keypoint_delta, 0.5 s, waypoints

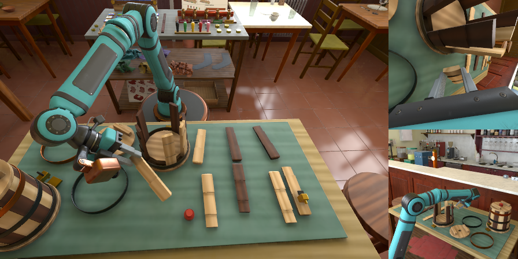R -182 512 306, 68 73 7, 69 -67 28, 36. Base. Camera 661, 2 76 64, 100 -3 0

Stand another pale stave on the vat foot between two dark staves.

R454470540507489541494508475 B500500500
